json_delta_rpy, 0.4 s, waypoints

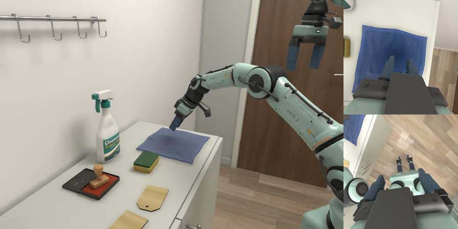R 296 27 375, 0 0 -100, 0 -100 0, 94. L 608 342 75, 34 33 -88, 68 -73 -1, 36. Camera -277 728 500, 86 -36 -36, -38 -93 2

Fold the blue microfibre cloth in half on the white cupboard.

{"right": {"position": {"x": 0.1, "y": 0.0, "z": -0.1}}, "left": {"position": {"x": 43.0, "y": -58.5, "z": -39.4}, "rotation": {"roll": 0.1, "pitch": -0.4, "yaw": -0.1}}}
